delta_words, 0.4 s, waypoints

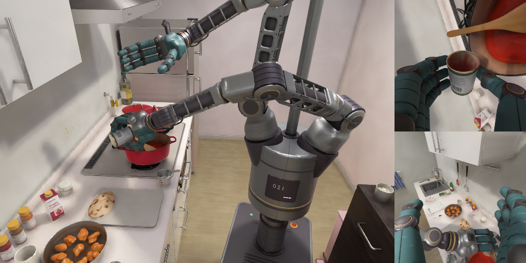R -226 302 1103, -61 23 -76, -78 2 63, 202, tips 0 -119 232, 37 116 235, 0 116 235, -37 116 235. L -378 686 1174, -72 53 45, 40 85 -36, 68, tips 0 55 232, 37 -38 234, 0 -41 234, -37 -39 234. Camera 1763, 0 49 87, 100 0 0

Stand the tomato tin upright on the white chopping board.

Rt500500500i500500500m500500500r500500500 L down 1 near 13 tipaway 13 ccw 10 tipright 8 close 14t500486498i500506499m500507498r500507499
